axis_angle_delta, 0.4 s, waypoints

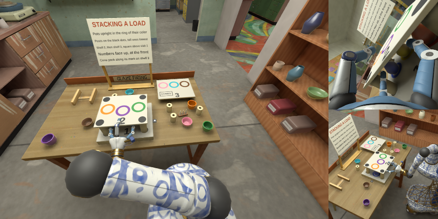R 450 341 155, 99 -1 15, 15 0 -99, 91, tips 0 -28 147, 56 33 147, -58 34 146. Base. Head -6 49. Camera 18 143 738, 66 -7 -75, -10 -99 0

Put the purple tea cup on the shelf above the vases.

position: -5.9 0.0 1.5; rotation: -0.11 -0.97 -0.20 0.9; gripper: 9.2; thumb: 0.0 0.0 0.0; index: 0.0 0.0 0.0; middle: 0.0 0.0 0.0
base: 0.0 0.0 0.0
head: 0.4 0.0
